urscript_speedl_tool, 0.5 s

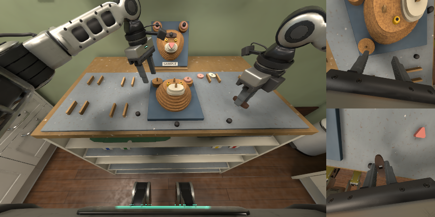R 272 271 263, 1 100 0, 91 -1 42, 20. L -56 254 390, 21 98 -8, -38 1 -92, 58. Base. Head 0 50. Camera 352, 0 77 64, 100 0 0

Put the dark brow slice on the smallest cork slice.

speedl(in_tool([0.185, -0.151, -0.083, 0.01, 0.00, -1.09]), a=5) # right
rq_move(255) # right
speedl(in_tool([-0.063, 0.235, -0.065, 0.06, -0.34, -0.59]), a=5) # left
rq_move(121) # left
set_base([0.000, 0.000, 0.000])
set_head([0.00, 0.00])
